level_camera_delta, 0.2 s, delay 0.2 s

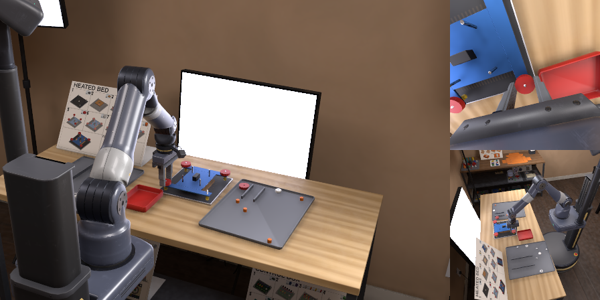R -189 928 1740, 0 100 0, -41 0 -91, 38. Base. Camera 976, 1 42 91, 100 -3 0

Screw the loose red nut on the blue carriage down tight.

R500500500500531500490 B500500500
